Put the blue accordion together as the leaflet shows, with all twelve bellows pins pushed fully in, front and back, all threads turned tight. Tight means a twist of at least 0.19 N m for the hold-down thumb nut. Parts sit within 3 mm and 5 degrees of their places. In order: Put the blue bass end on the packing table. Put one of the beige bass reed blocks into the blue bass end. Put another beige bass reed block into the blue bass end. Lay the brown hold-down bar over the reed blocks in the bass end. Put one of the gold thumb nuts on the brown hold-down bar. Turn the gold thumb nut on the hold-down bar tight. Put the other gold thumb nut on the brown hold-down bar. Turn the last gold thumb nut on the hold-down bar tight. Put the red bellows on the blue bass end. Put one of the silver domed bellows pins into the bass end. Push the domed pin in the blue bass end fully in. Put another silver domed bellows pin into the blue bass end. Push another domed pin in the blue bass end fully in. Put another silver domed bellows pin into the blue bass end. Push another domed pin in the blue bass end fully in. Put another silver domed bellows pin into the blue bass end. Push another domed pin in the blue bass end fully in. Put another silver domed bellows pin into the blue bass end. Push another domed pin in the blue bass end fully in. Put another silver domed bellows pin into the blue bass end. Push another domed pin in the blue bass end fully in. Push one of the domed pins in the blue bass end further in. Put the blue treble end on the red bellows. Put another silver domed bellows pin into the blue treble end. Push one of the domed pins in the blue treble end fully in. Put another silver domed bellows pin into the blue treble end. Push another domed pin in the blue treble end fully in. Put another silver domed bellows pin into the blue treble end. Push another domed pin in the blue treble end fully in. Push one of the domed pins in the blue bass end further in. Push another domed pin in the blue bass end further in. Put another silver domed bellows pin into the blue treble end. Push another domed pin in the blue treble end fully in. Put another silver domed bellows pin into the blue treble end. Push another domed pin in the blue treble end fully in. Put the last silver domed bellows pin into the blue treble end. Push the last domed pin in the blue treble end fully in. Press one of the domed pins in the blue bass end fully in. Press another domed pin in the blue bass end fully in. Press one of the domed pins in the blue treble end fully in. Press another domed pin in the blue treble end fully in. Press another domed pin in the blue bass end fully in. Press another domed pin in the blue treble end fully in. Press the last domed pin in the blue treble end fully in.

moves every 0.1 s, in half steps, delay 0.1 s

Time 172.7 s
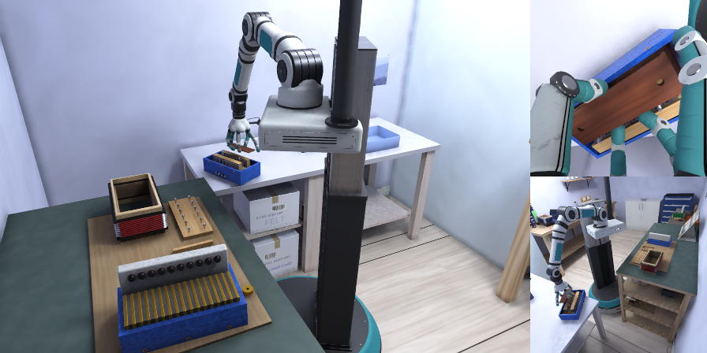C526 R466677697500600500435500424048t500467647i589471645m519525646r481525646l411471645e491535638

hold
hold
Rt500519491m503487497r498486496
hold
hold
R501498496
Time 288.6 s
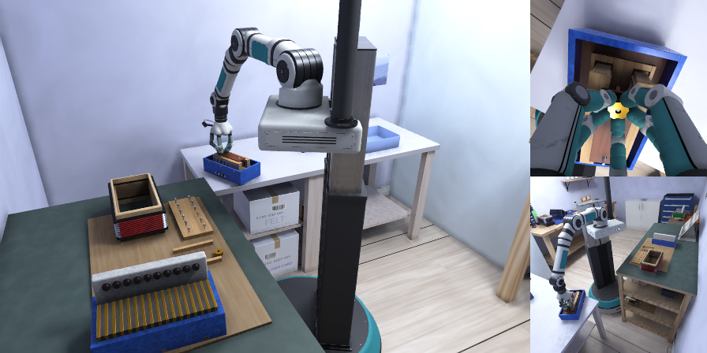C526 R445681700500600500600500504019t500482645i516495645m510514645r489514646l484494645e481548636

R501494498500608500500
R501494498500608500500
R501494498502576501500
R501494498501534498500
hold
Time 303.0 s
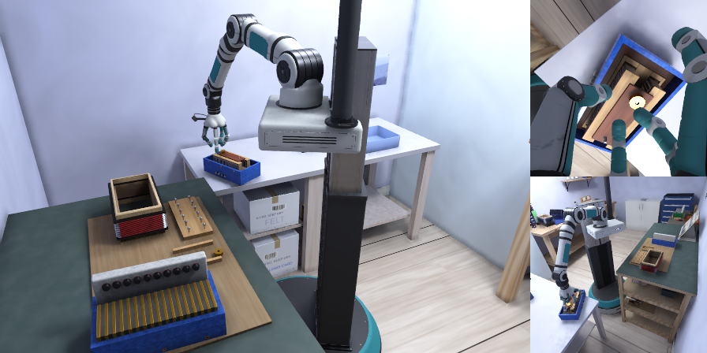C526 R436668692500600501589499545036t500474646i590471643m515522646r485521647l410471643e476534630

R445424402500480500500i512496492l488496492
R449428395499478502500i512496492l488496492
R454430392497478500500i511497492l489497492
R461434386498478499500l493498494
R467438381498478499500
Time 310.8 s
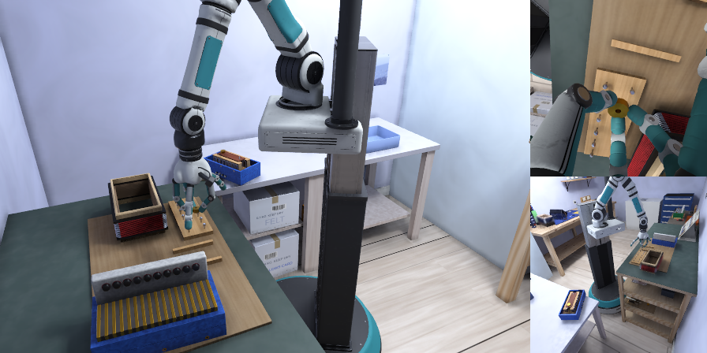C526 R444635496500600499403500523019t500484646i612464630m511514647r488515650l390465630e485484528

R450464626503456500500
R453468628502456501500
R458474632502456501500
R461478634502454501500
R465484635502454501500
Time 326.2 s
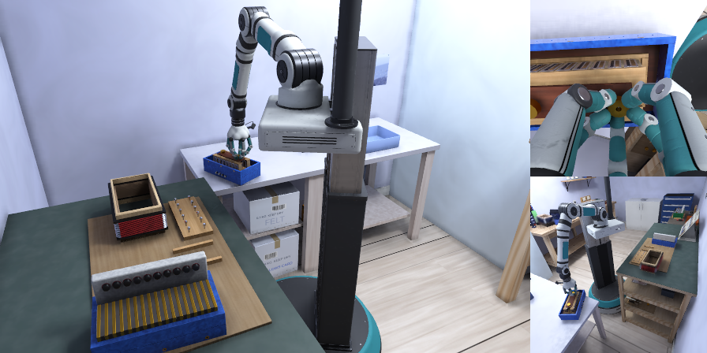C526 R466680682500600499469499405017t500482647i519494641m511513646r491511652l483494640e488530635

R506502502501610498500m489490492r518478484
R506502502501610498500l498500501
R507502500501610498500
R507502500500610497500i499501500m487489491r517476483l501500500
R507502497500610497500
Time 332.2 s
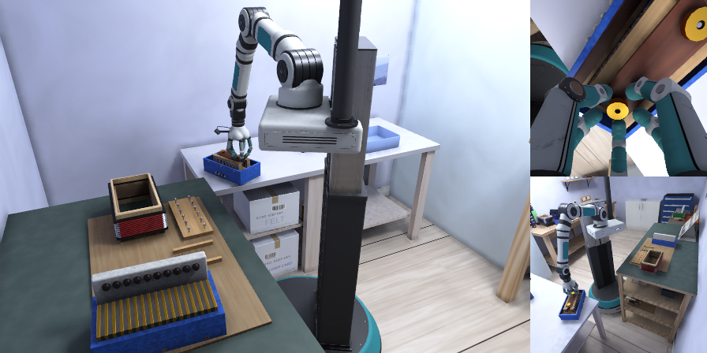C526 R466681682500600500577500563035t500475647i525492647m515521647r485521647l473491647e488530635

R501498498500394500500
R501498498500394500500
R501498498500394500500
R501498498500394500500
R501498498500394500500
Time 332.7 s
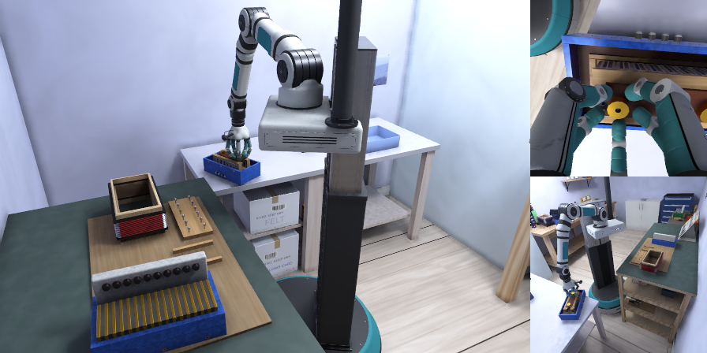C526 R466681682500600500491500600035t500475647i524492647m515521647r485521647l475492647e488530635

R501498498499394502500
R501498498499394502500
R501498498500396500500
R501498498502394501500
R501498498502394501500
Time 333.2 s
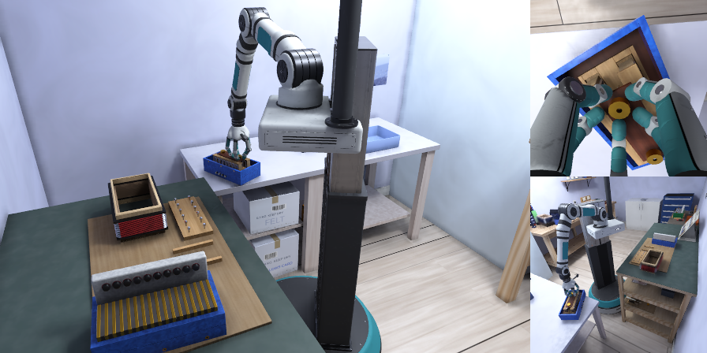C526 R466681683500600499408501539035t500475647i524492647m515521647r485521647l475492647e488531635

R501498498500394500500
R501498498500394500500
R501498498500394500500
R501498498500394500500
R500498497500394500500
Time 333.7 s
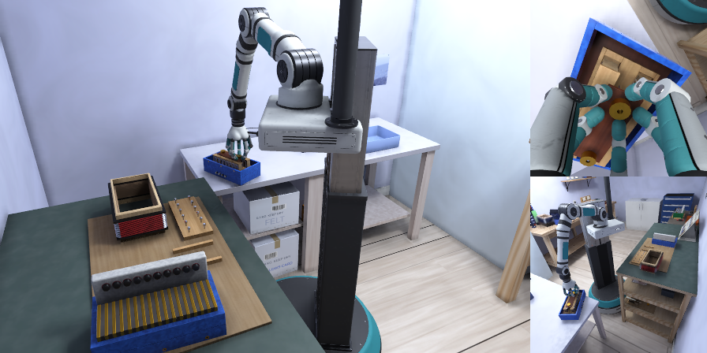C526 R466681683500600500416500446035t500475647i524492647m515521647r485521647l475492647e488531635

R501498498500394500500
R501498498500394500500
R501498498502396501500
R501498498502402501500
R501498498500438500500
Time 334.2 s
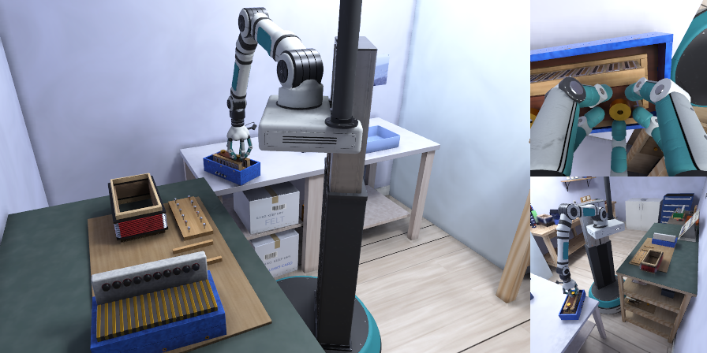C526 R466681683500600500497500400035t500475647i524492647m515521647r485521647l475492647e488530635

R501498498500476500500
hold
hold
R502496497
R503496495
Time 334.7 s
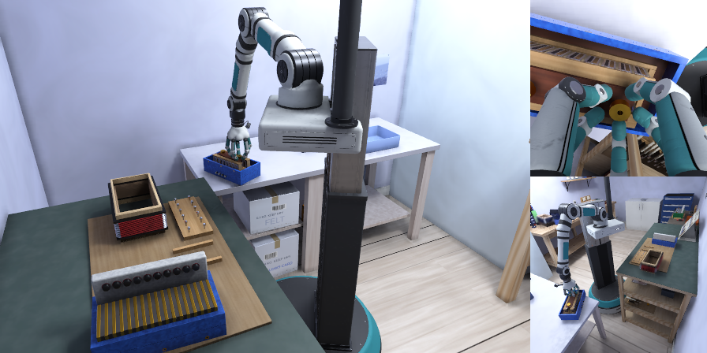C526 R466681682500600500516500401035t500475647i524492647m515521647r485521647l475492647e488530635

hold
R504496498
hold
R501498498
Rt500502500i498500500m499498500r501498500l503501500
Rt500505500i495501500m497496500r503495500l506502500
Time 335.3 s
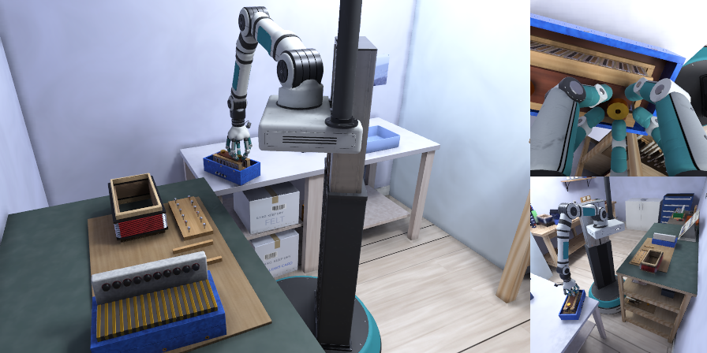C526 R466681682500600500516500401034t500475647i524492647m515521647r485521647l476492647e488530635

Rt500505500m497496500
Rt500505500i495502500m497495500r503495500l505502500
Rt500502499i497501499m498497499r502497499l504501498
Rt500506497i491503496m494492496r506492496l510503495
Rt500511494i486505492m491488492r509487491l515505491
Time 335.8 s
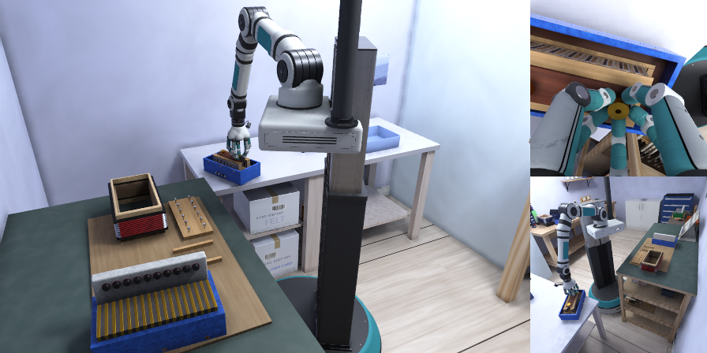C526 R466681682500600500516500401022t500481646i518494646m511515646r489515647l482494646e488530635

Rt500509496i489504494m492490493r508489493l513504493
R501496498500504500500
R501496498500520500500t500509496m494490494
R501496498500540500500r506490494
R503496500500570500500t500508496m494491494
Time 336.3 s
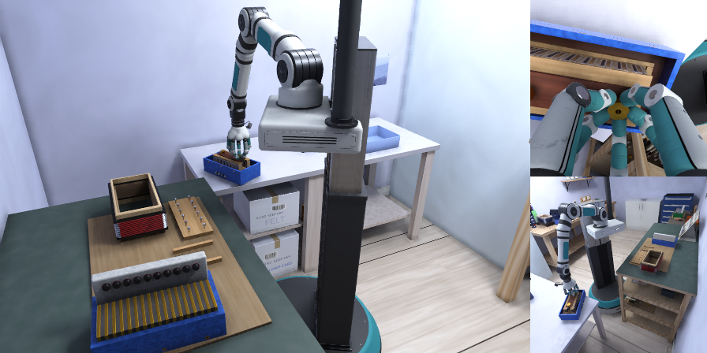C526 R466681682500600500506500400019t500482646i516494645m510514646r491515646l483495646e488530635

R503496500500594500500r505490494l511503494
R501496498500606500500
R501496498500608500500t500509495i489505494m492490493r506488493l513503493
R501496498500608500500t500510494i488505493r506487492l514504492
R503496500500608500500m491489492r507486492l515504492
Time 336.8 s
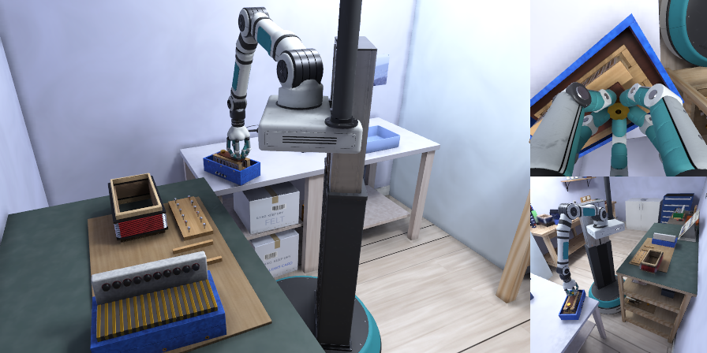C526 R466681682500600500420500439019t500482646i516494645m510514646r490515646l483495646e488530635

R503496500500608500500
R501496498500608500500t500511495i486506492m491487491r508485491l516504491
R501494498500608500500t500511494i485506491r508484490l517504491
R501494498501608498500
R503496500501608498500i486506491r507485490l516504491
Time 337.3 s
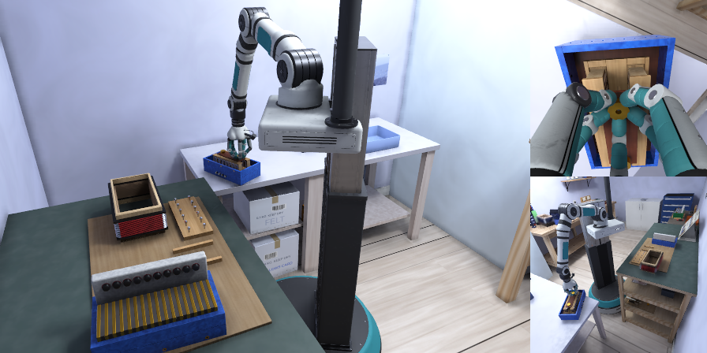C526 R466681682500600499406501534019t500482646i516494645m510514646r490515646l484495646e488530635

R503496500500608500500
R503494500500608500500t500510495i487505493m491488492r506486492l514504492
R503494500500608500500
R501496498502608501500
R501496498502608501500i487505492m492489492r505487492l513504492
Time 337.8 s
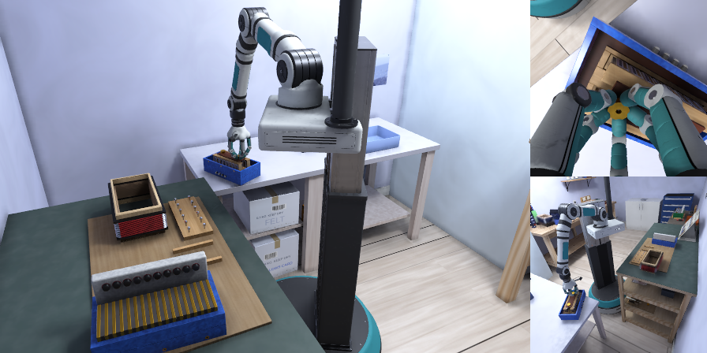C526 R466681682500600500477500597019t500482646i516494645m510514646r490514646l484495646e488530635

R501494498500608500500t500509495i488505493m493489493r505487493l513504493
R503496500500608500500i489505493m493490493l512504493
R503496500500608500500r505488493
R502494497500608500500
R502494497500608500500i488505493l513504493
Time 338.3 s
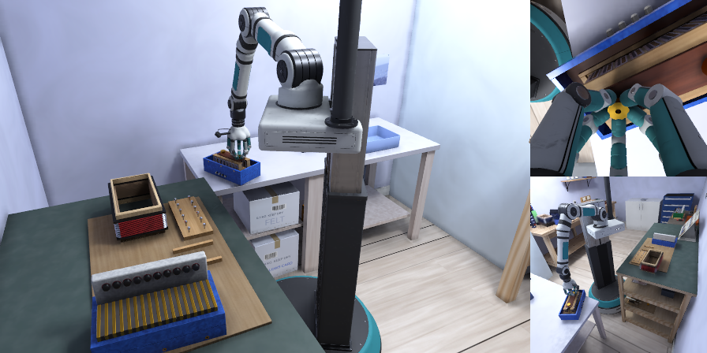C526 R466681682500600499569501572019t500482646i516494645m510514645r490514646l484495646e488530635

R501494498500608500500t500510495m493489493r505487493
R501494498501608498500
R501494498501608498500
R501494498500608500500
R501494498500608500500
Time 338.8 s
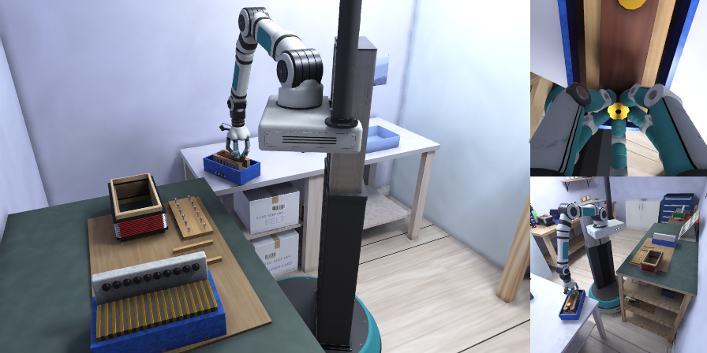C526 R466681682500600500598500482019t500482646i516494645m510514646r490514646l483495646e488530635

R501494498501608498500
R501494498501600498500
R501494498502564501500
R501494498502524501500t500509495i489505493m493490494
Rt500508496i491504495m494492495r503489494l511503494
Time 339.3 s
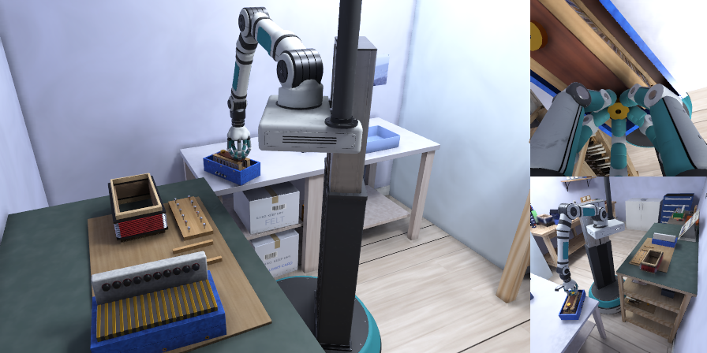C526 R466681682500600500565500424019t500482646i516494645m510514646r490514646l483495646e488530635

Rt500506497i493504496m496494497r502491496l508503496
Rm496493496
R501494498500500500500i493503496
Rt500503499i496501498m498496498r501495498l505501498
Rt500501500i499500500m500499500r500500499l501500500
Rt500499500i501500500m500501500r500500499l499500500
Rm500501500r500500499
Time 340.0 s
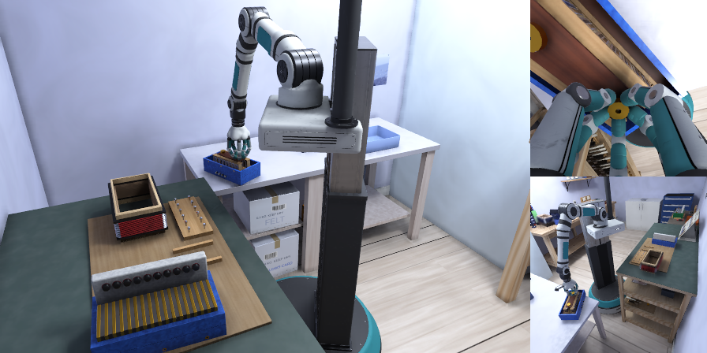C526 R466681682500600500565500424022t500481647i517494646m511516647r489516646l482494647e488530635

Rt500499499i501500499m500501499r499500500l499500499
Rt500499499m501501499r499501500l499499499
Rt500495500i505498500m503503500r497504500l495498500
Ri505498501m503504500r497505500l495498500
Rr497504500
Ri503499501m502502500r499502500
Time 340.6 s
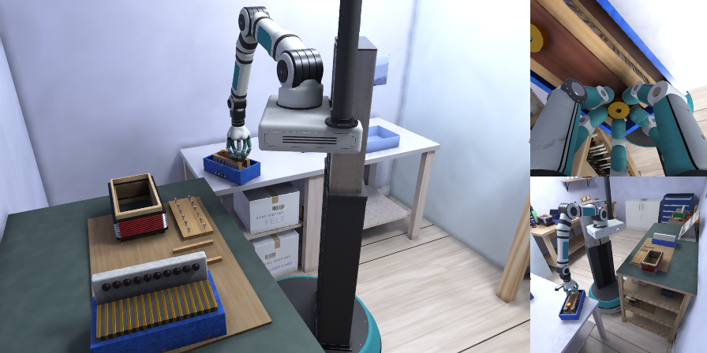C526 R466680682500600500565500424031t500476646i522493646m513519646r486519646l478493646e488530635

R502500497500490500500t500499500
R502498497500472500500l499500500
R501498498500444500500
R501498498500418500500
R501498498500400500500
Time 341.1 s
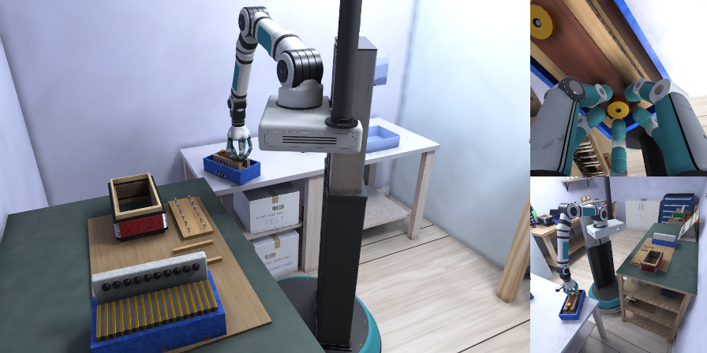C526 R466680682500600500584500446034t500475646i524492646m515520646r485521646l476492646e488530635

R501498498500394500500
R501498498499394502500
R503498500499396502500
R503498500500396500500
R501498498502394501500
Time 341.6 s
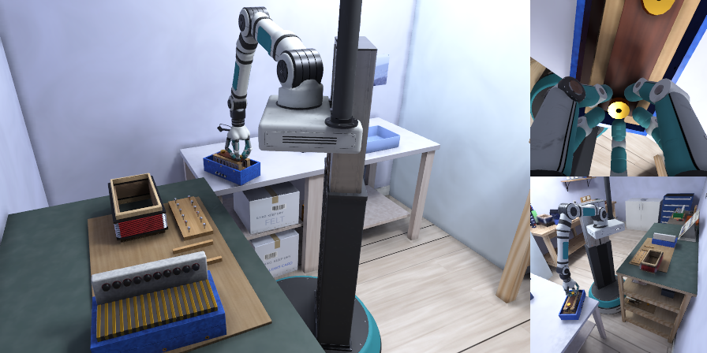C526 R466681682500600500593500538034t500475646i524492646m515520646r485521646l476492646e488530635

R500498497500394500500
R501496498500394500500
R501498498500394500500
R503498500499394502500
R501498498499394502500
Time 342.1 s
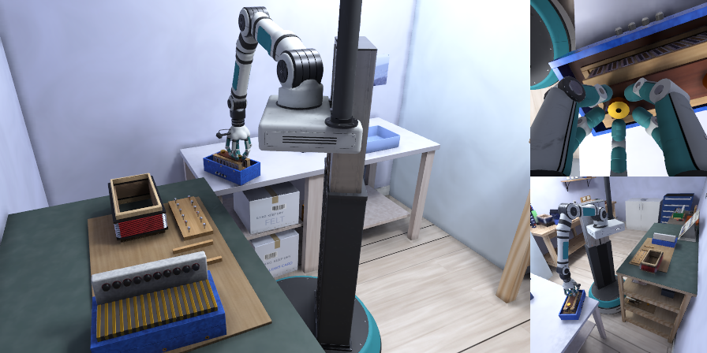C526 R466680682500600500530500596034t500475646i524492646m515520646r485521646l476492646e488530635

R501496498500394500500
R501498498500394500500
R501498498500394500500
R501498498500396500500
R501498498500394500500
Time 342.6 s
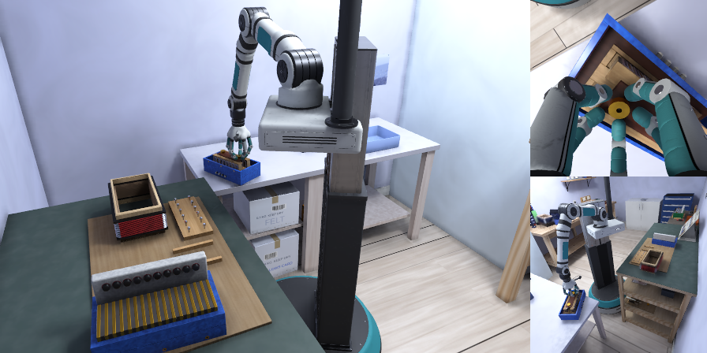C526 R466681682500600499437501578034t500475646i524492646m515520646r485521646l476492646e488530635

R501498498500394500500
R501498498500394500500
R501498498502394501500
R501498498500394503500
R502496497500396500500
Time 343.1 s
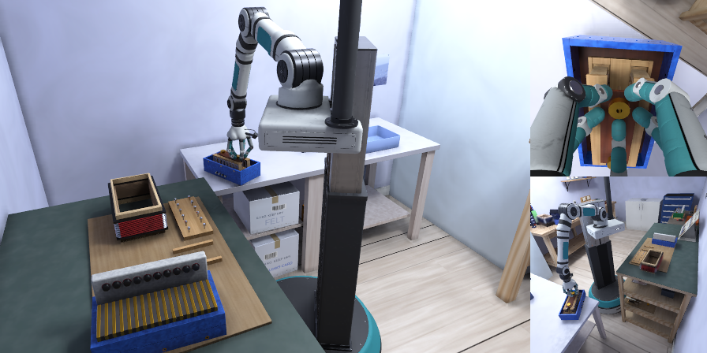C526 R466681682500600500400500492034t500475646i524492646m515520646r485521646l476492646e488530635

R501496498500396500500
R501498498500394500500
R501498498500394500500
R501498498500394500500
R501498498500394500500
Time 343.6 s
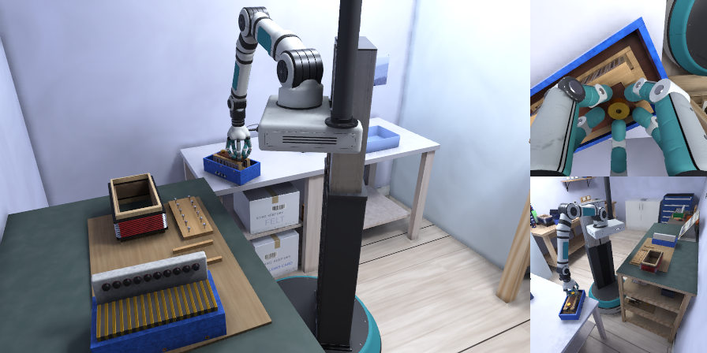C526 R466680682500600500459500409034t500475646i524492646m515520646r485521646l476492646e488530635

R501498498500400500500
R501498498500434500500
R501498498500474500500
hold
hold
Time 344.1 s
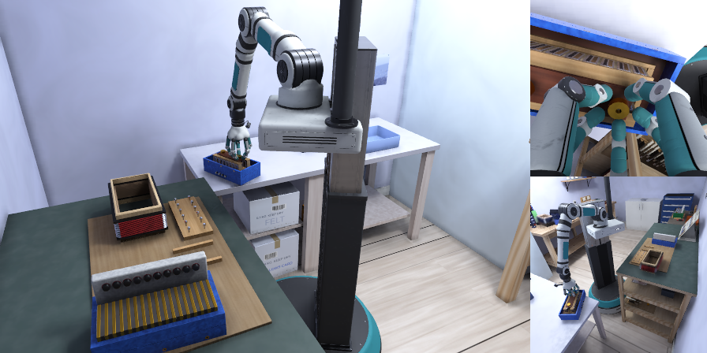C526 R466680682501600500517500401034t500475646i524492646m515520646r485521646l476492646e488530635

Rt500502500i498501500m499498500r501498500l503501500
Rt500504500i496502500m498497500r502496500l504501500
Rt500504500l505501500
Rt500504500i496501500m497497500r503496500l505501500
Rt500504500i496501500m497497500r503497500l504501500
Rt500501500i498500499m499499499r501499499l502501499
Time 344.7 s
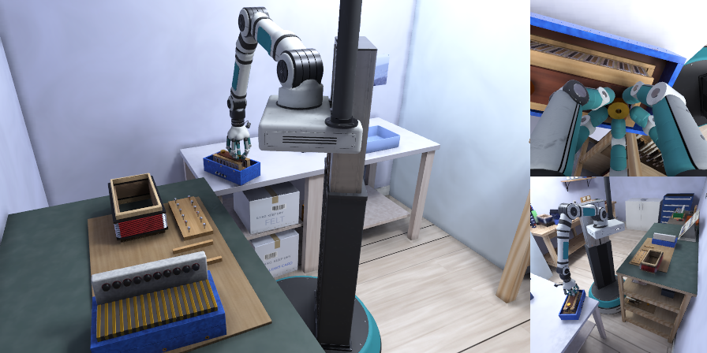C526 R466681682501600500517500401024t500480646i519494647m512517646r488516646l481494647e488530635

Rt500505498i492503496m496494496r505494496l508503496
Rt500509495i487504492m492489493r508489492l514505492
R501498498502508501500t500508496m493490494r507490494
R501496498502526501500i489503494
R502496497500552500500
R501496498500582500500
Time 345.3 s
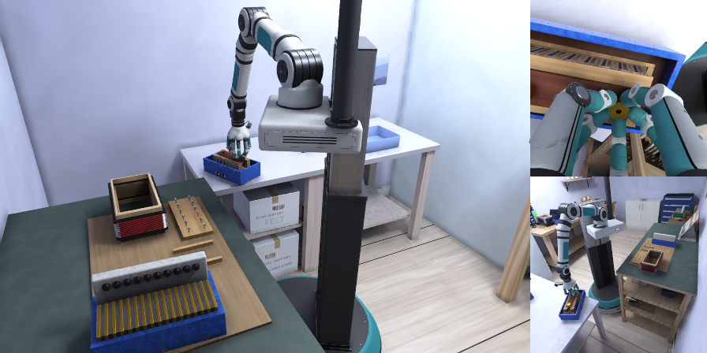C526 R466681682500600500508500400019t500483645i516495645m511514645r490514645l483494646e488530635

R501496498500600500500t500507496i488504494m492492494r507490494
R501496498500606500500t500508496i487505493m491490493r508489493l514505492
R503496500500608500500t500510494i485506491m489489491r508487491l516506490
R501496498500608500500i484506490m489488491r509486491l517506490
R501496498500608500500i484505490
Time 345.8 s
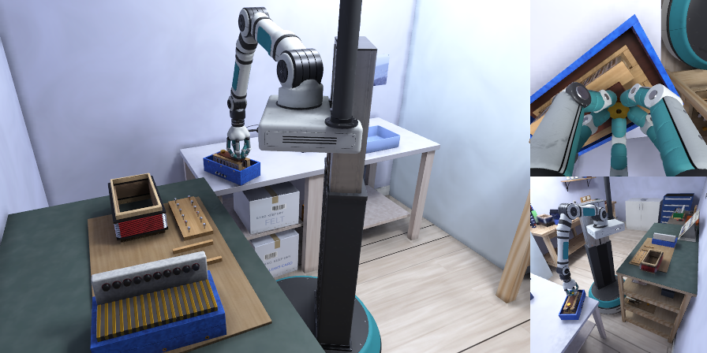C526 R466681682500600500422500437018t500483645i516495645m511514645r490514645l484494646e488530635

R501496498500608500500
R501496498500608500500
R501496498500608500500
R501496498501608498500
R501494498501608498500
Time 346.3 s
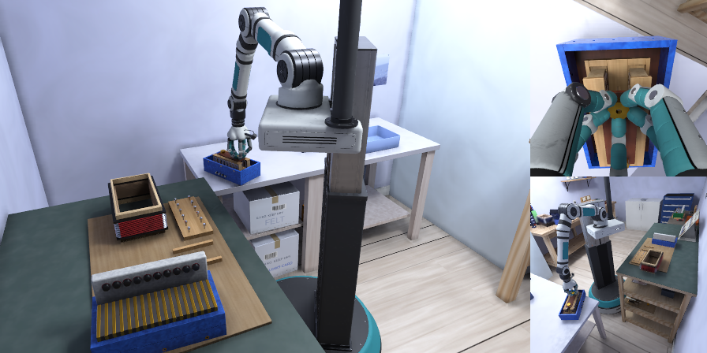C526 R466681682500600499405500531018t500483645i516495645m511514645r490514645l484494646e488530635

R501494498500608500500
R503496500500608500500
R503496500500608500500
R501494498500608500500m488489491l516507490
R503494500502608501500
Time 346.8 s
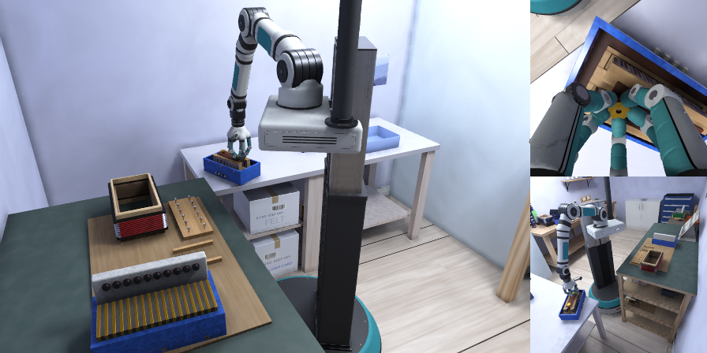C526 R466681682500600499464501593018t500483645i516495645m511514645r490514645l484494646e488531635

R503496500500608500500
R501494498500608500500
R501494498500608500500
R503494500500608500500
R503494500500608500500
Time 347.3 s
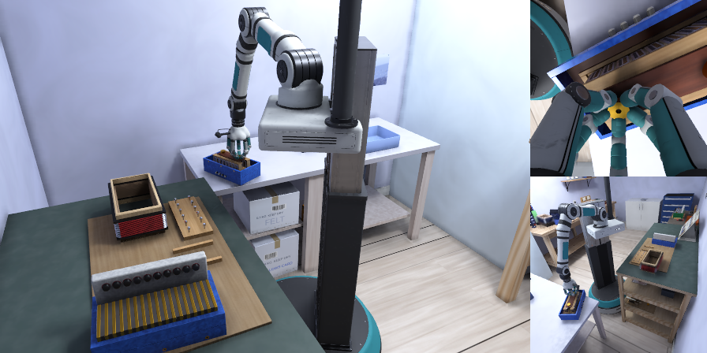C526 R466681682500600499559501581018t500483645i516495645m511514645r490514645l484494646e488530635

R503494500501608498500
R501494498501608498500
R501494498500608500500i484505490l516508489
R502494497502608501500
R504494498500608500500
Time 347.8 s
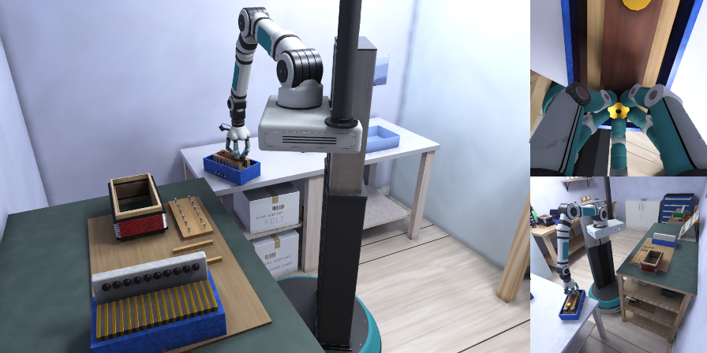C526 R466681682500600500599500484018t500483645i516495645m510514645r490514645l484494646e488530635

R501494498500608500500
R501494498500588500500
R501494498501546498500
R501494498501514498500
Rt500505497i489502494m492493494r507491493l511507493
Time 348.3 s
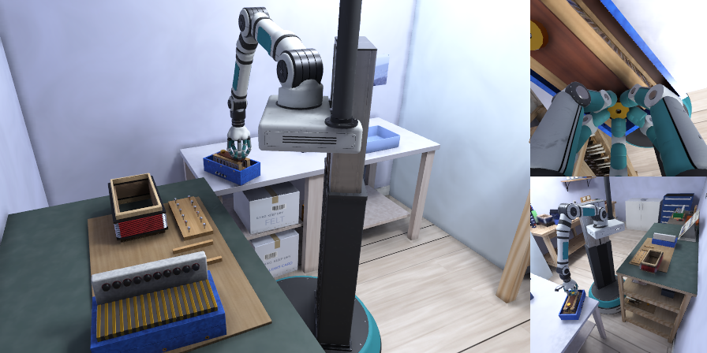C526 R466681682500600500565500424018t500483645i516495645m510514645r490514645l484494646e488530635

Rm492493495r506491494
Rt500503499i494501497m495496498r504495497l506504497
Rt500501500i499500500m499499500r501499500l501500500
Rt500500499i501500500m500500499r499500500l500499500
Rt500500499m500500499l500500499
Rt500499499m500500499r500500499l500500499
Rt500499500i501500499m500501499r500501499l499500499
Rt500496500i503499499m502503499r499503499l497499499
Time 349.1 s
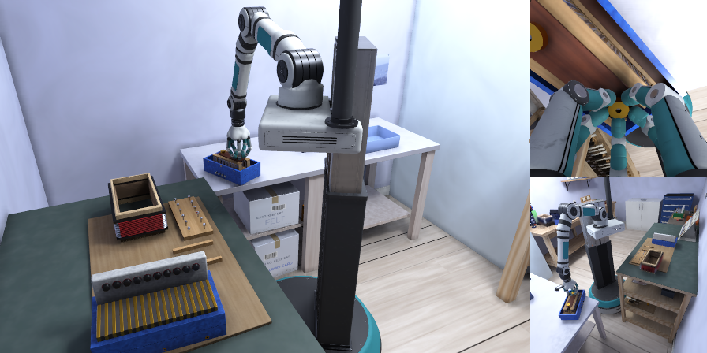C526 R466680682500600500565500424023t500481645i518494645m512516645r488516646l481493646e488530635

Rr498503500l497499500
Rt500498500i503499500m502502500
Rt500498501i503499501m501501501r498502501l497500501
R502498497500492500500t500498501i503499502m501502502r498502501
R502498497500474500500t500498501l498500501
